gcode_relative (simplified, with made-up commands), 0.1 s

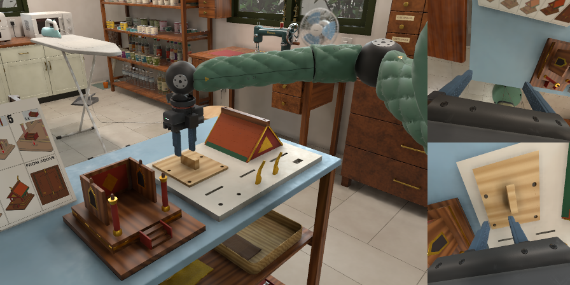R 851 -246 106, -1 1 -100, 3 -100 -1, 42. L 756 325 277, 0 0 -100, 0 -100 0, 110. Camera 89 321 548, 68 -61 -41, -67 -74 -1

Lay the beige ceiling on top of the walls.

T1 G91 G1 X8.8 Y-10.4 Z-6.1
